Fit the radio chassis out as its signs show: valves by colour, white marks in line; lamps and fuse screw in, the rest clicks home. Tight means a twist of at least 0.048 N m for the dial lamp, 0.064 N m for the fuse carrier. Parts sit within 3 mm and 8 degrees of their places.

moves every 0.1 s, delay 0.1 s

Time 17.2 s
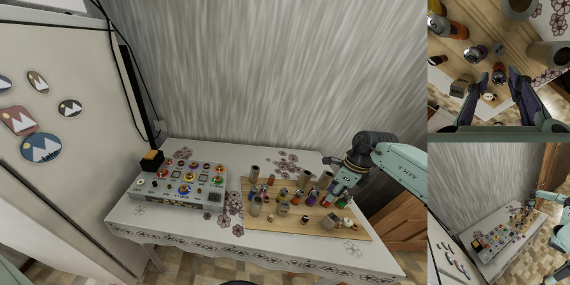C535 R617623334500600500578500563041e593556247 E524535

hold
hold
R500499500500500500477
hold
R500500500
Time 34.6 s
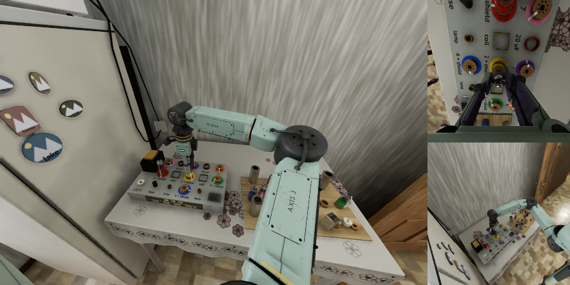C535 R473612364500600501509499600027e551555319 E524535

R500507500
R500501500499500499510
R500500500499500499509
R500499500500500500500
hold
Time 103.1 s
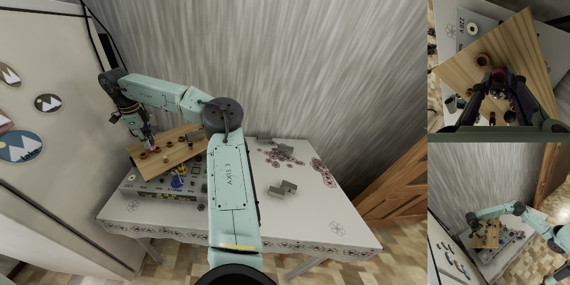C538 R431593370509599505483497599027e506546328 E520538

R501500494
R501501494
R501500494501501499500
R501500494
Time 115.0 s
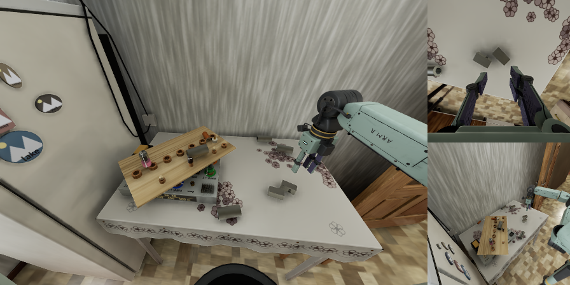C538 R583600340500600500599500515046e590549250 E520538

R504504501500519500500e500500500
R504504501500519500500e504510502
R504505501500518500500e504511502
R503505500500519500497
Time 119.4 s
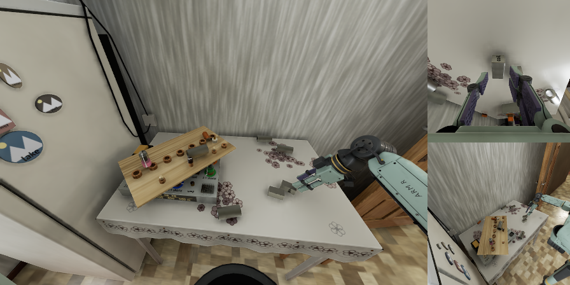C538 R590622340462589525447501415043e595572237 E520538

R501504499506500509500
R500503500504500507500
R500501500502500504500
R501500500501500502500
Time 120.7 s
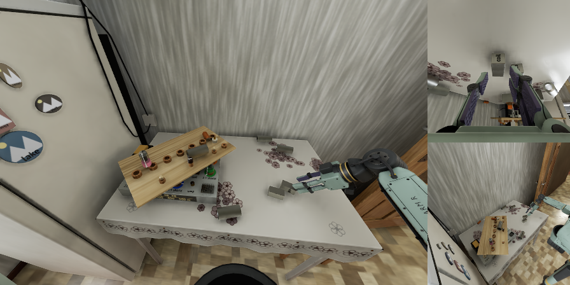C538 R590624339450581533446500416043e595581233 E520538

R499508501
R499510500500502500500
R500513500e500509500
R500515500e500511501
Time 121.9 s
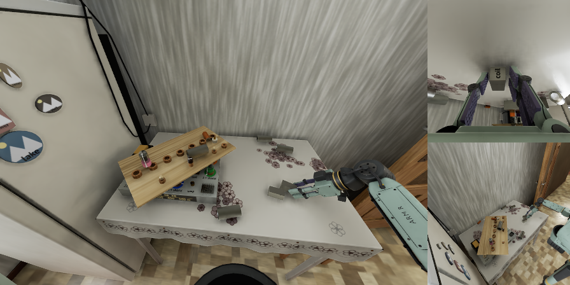C538 R590634340451580534443501418039e595587232 E520538

hold
hold
hold
hold
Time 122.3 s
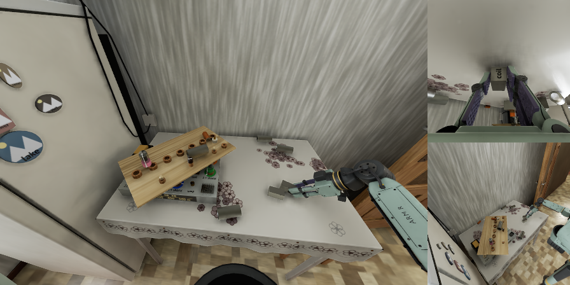C538 R590634340451580534443500418031e595587232 E520538

hold
hold
hold
R500494500
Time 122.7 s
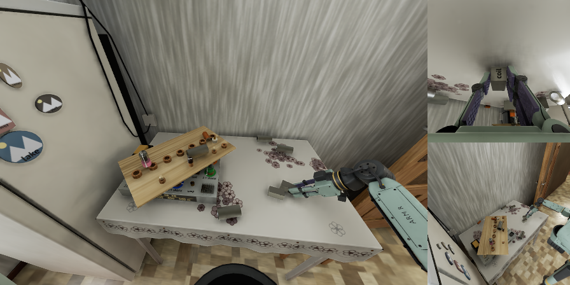C538 R590634340451580534443501418031e595587232 E520538

R500487500
R500479500
R500473500
R500470500
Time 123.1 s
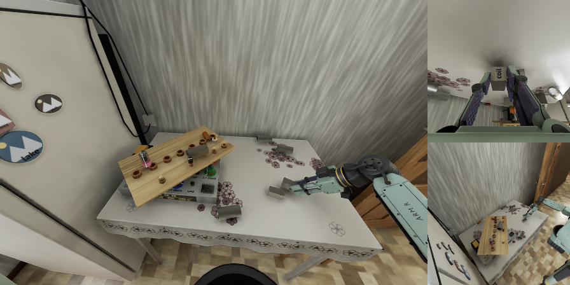C538 R590627340451581534443501418031e595584232 E520538

R500471499500499500500
R500472500
R500471500
R500474500
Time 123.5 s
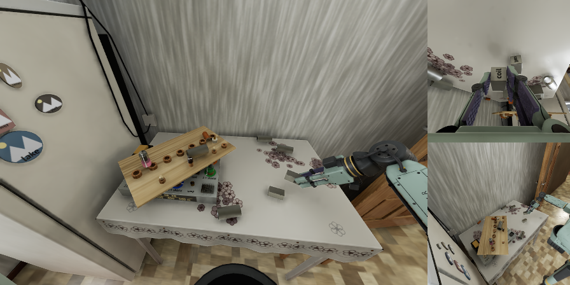C538 R590615339451581534444501417031e595578232 E520538

R500479500
R499492502500497496500
R498505505501494492500
R497512508502491489500
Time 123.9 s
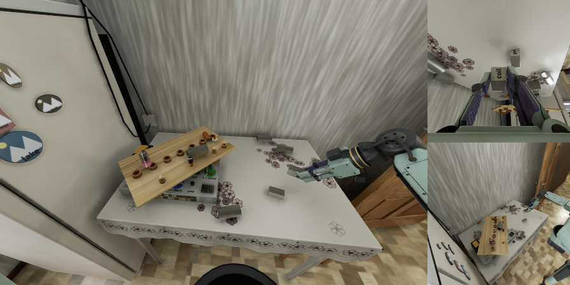C538 R590608340454583532447503415031e595573234 E520538

R498513508502490487500
R497513509502489486500
R497512510502489486500
R498511511503488486500
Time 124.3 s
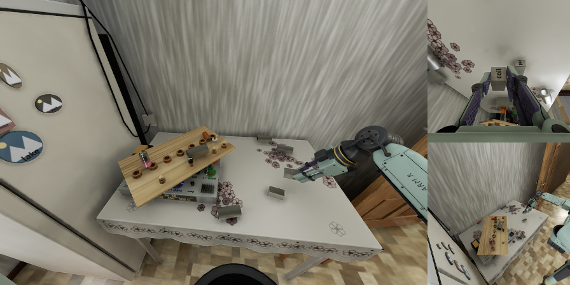C538 R588614344466590528462514409031e595571237 E520538

R498509511503488486500
R498508512503488486500
R498506512503488486500e500498510
R497505513504488487500
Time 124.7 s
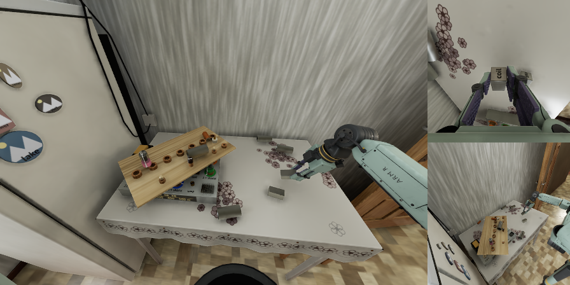C538 R588618349480594527484524404031e595568242 E520538

R497504514504488487500
R497503515504487487500
R496502515504487487500
R495501515504488487500
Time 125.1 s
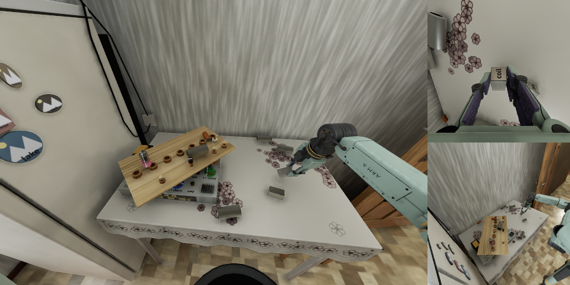C538 R587620354492595529505530405031e595567246 E520538

R494499516504487487500
R494498516505487487500
R493497517505487487500
R492496517505488487500
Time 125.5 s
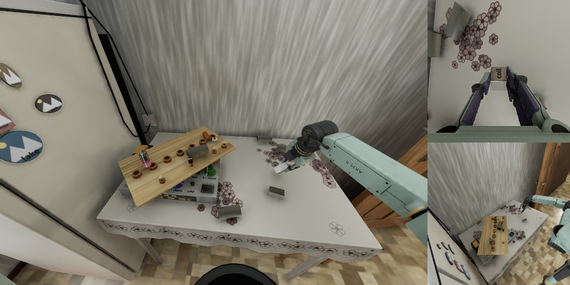C538 R584620361505594535529532410031e594565251 E520538

R491495517505488488500
R490494518505487488500
R489493518505487487500
R488492518506487487500
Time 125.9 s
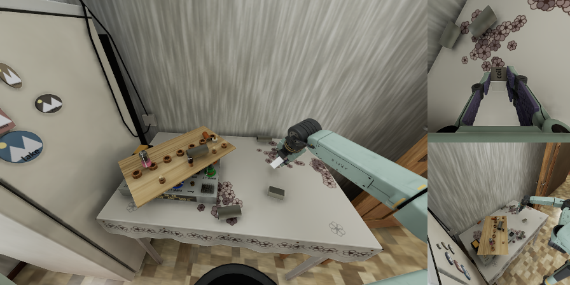C538 R580617370516588544555529422031e593562255 E520538

R487491517506487488500
R486490517506487488500
R484490517506487488500
R482489518506487488500
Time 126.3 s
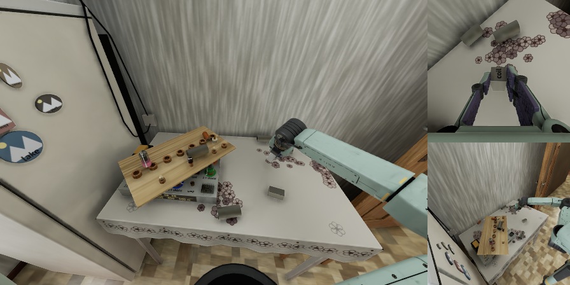C538 R574613378522580556574523437031e592559259 E520538

R482488517506487488500
R480486516506487488500
R480486515507488488500
R478486515507488489500
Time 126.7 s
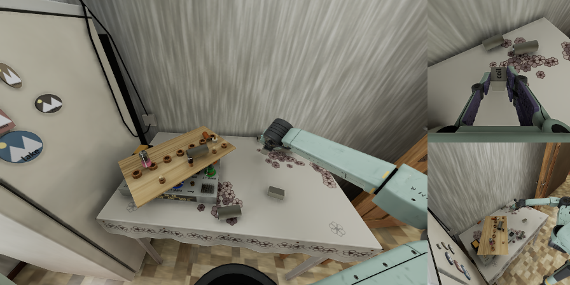C538 R566608385525570567588513454031e591557263 E520538

R478486514507488489500
R480487511506489490500
R484491508505492492500
R491504505503495496500
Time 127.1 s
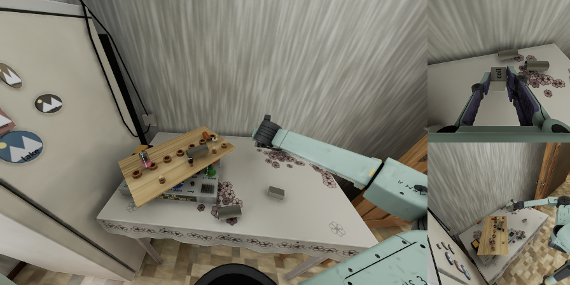C538 R557602391523560577595502470031e590556267 E520538

R497518502e502509503
R500525500
R500526499
R500527500
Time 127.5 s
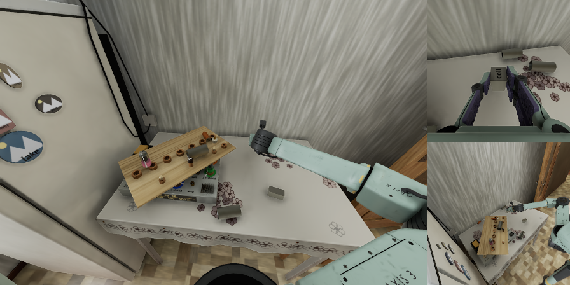C538 R555610392522558578596500473031e590559268 E520538

R500527500
R500524500e501513504
R500521499
R501513500
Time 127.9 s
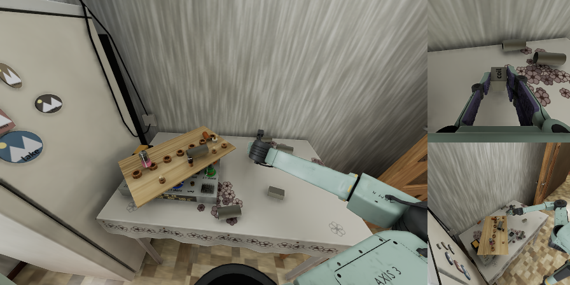C538 R555621392522558578596500473031e591567270 E520538

R501506500
hold
hold
R500500500
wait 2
R499501501
R498502501499500501500
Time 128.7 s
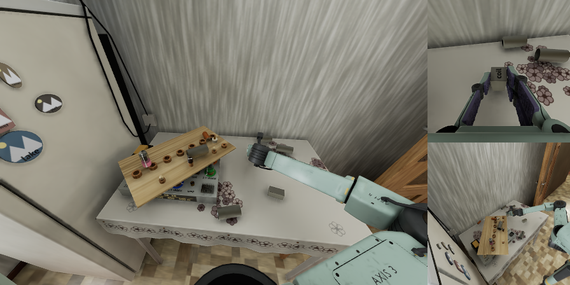C538 R556623392522558578596500473031e592569270 E520538

R498503501
R499503501
R500505500
R500505500
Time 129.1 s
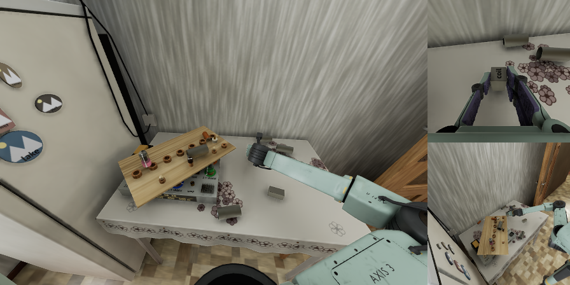C538 R555624392521559578596501473031e592570271 E520538

R500504500
R500503500
hold
hold
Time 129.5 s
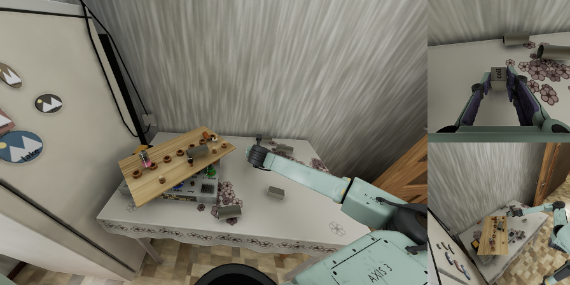C538 R555626392521559578596501473031e592571271 E520538

R500501500500500500512
hold
R500500500
hold
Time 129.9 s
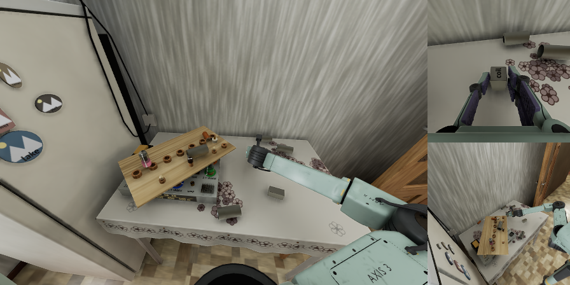C538 R555626392521559578596501473037e592572271 E520538

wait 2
R500499500
R500494500
R500488500
R500482499
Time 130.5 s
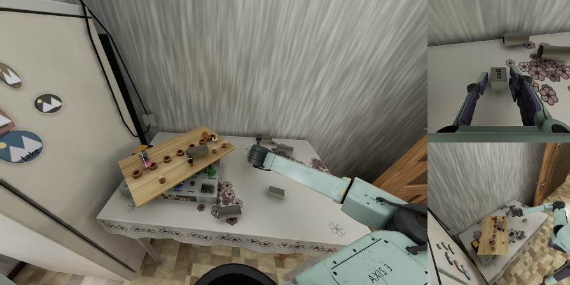C538 R555625392521559578596501473043e592571271 E520538

R500479500e498483498
R500479500e498482497
R501481499500501501500
R507490496498504503500
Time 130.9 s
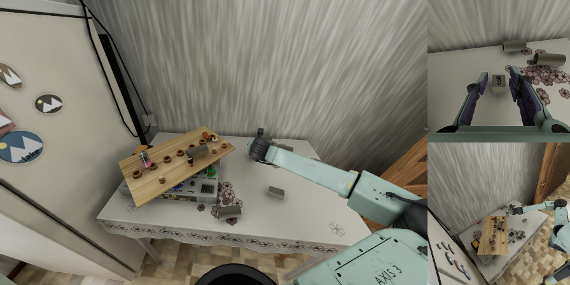C538 R555617392521559578596501473043e591565270 E520538

R515501493496508505500
R520507489496511508500
R522508486495512510500
R523509484494513510500e502498490
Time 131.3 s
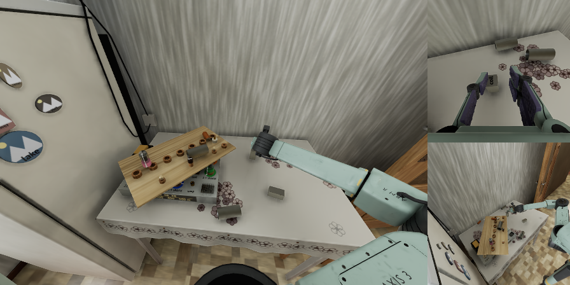C538 R560616389525564573592507462043e591563268 E520538

R523509483494514511500
R521508481494514511500
R520508480493514512500
R517507481494514512500
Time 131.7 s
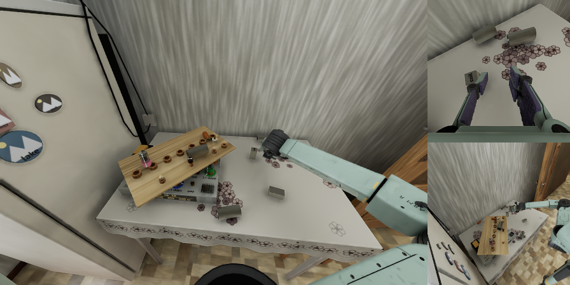C538 R570619381527574562581517444043e593563263 E520538

R516507480494514512500
R514506479494514512500
R513505479494514512500
R510505479494513512500
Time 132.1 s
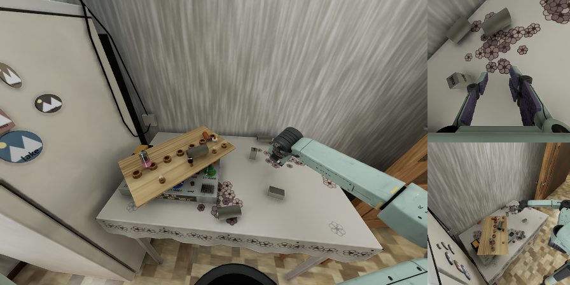C538 R576622374525583551566524429043e594565258 E520538

R509504479494513513500
R507502479494513513500
R505501479494513513500
R504500480494513513500
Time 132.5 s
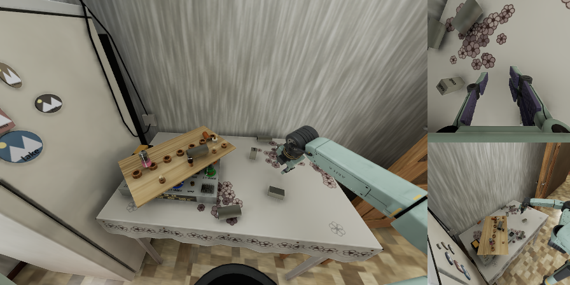C538 R581624364517590539545528415043e595566253 E520538

R503499480494513513500
R501498480495512514500
R499497481495512514500
R499495482495511514500
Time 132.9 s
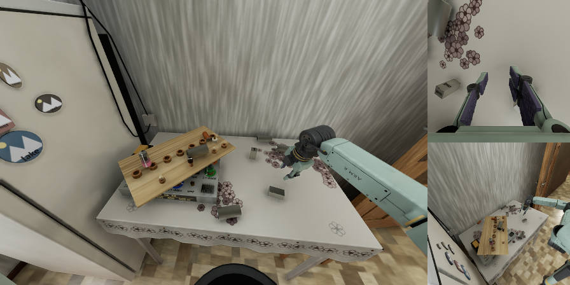C538 R582623355505595529522528406043e595568248 E520538

R497493482495511514500
R497491482495511515500
R495490484495511515500
R495488485496511515500
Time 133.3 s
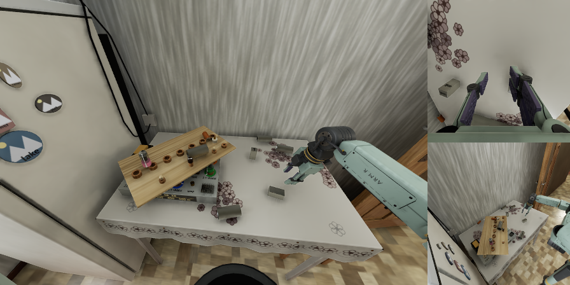C538 R581620346486596523497522403043e595570243 E520538

R494486485496510516500
R494484485496509516500
R494483487496509516500
R494480488497509516500
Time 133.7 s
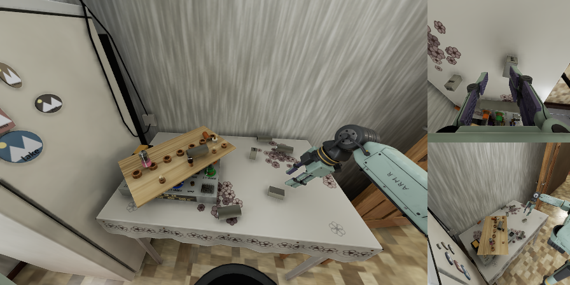C538 R578614340467592521477514404043e595572237 E520538

R494480489498508515500
R496481490498507513500
R497486492498505511500
R498501496499502507500
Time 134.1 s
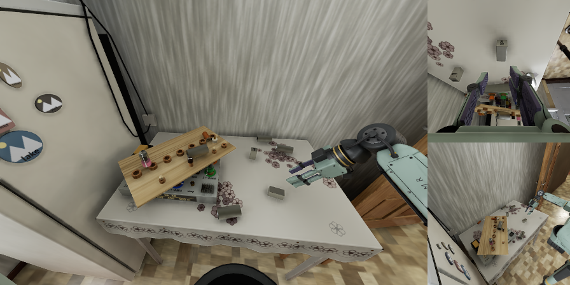C538 R576605335450584523463504407043e595573233 E520538

R499515499
R500523500
R500523500
R500523500
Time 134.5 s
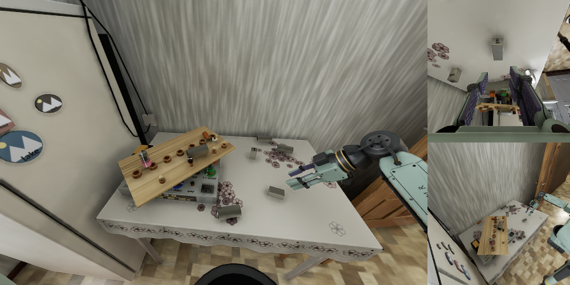C538 R575610334446581523461500408043e595577231 E520538

R500523500
R500522500
R500519500
R500513500
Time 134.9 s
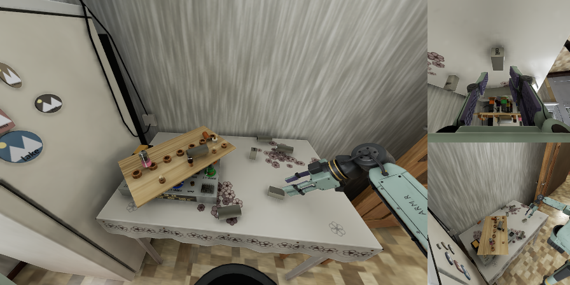C538 R575620334445581523461500408043e595582231 E520538

R500506500
R500502500
hold
hold
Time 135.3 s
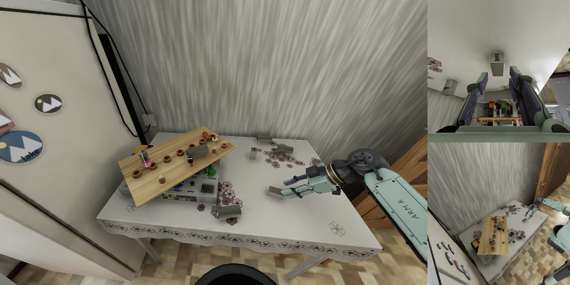C538 R575623334446581523461501408043e595584230 E520538

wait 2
R500503501
R499506502500499500500
R499507502500498500500
R499508502500498500500
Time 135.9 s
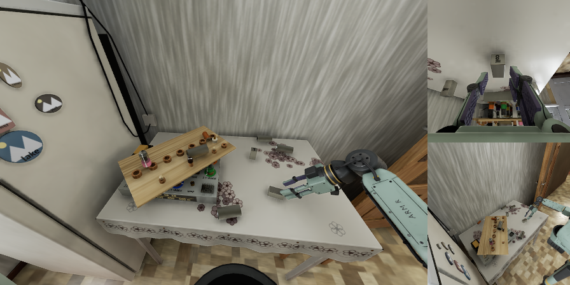C538 R575625334445581523462501407043e595584231 E520538

R500510501
R500513500500499500500
R500514500
R500514500
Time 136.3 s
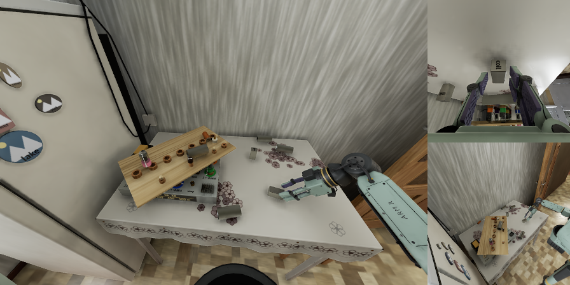C538 R575630334445581522464501407043e595586232 E520538

R500511500
R500508500
hold
hold
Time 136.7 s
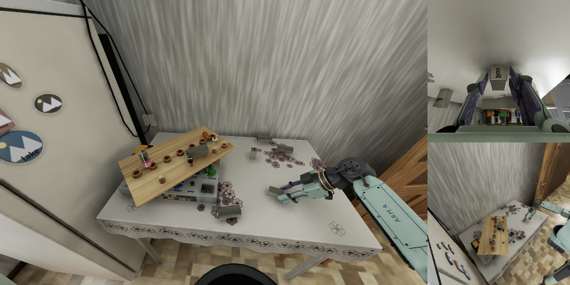C538 R575634335445581522464500407043e595589232 E520538

R500500500500500500478
hold
hold
hold
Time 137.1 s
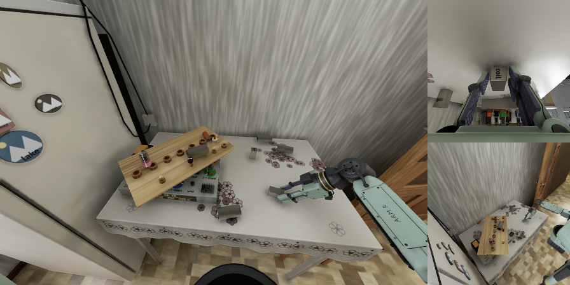C538 R575634335445581522464500407040e595589232 E520538

hold
hold
hold
hold
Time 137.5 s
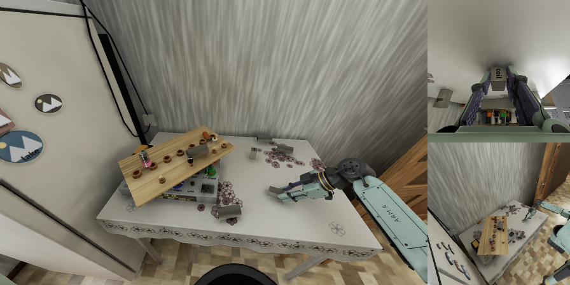C538 R575634335445581522464500407031e595589232 E520538

hold
hold
R500493500
R500486500
